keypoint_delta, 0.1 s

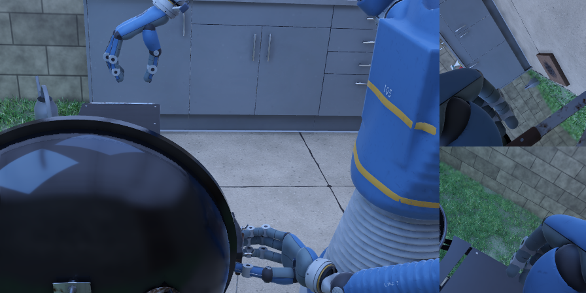R -243 539 1583, -3 100 -8, -99 -4 -10, 60, tips 26 32 198, 38 118 200, 7 118 200, -22 119 194. L 110 922 1176, -98 7 17, -18 -12 -98, 70, tips 26 -26 198, 37 -123 200, 6 -122 200, -22 -123 194. Camera 1469, 2 44 90, 100 -5 0

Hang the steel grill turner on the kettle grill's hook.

R500500500496500500505500501t500500500i500500500m500500500r500500500 L508499498500501504499500496t500500500i500500500m500500500r500499500
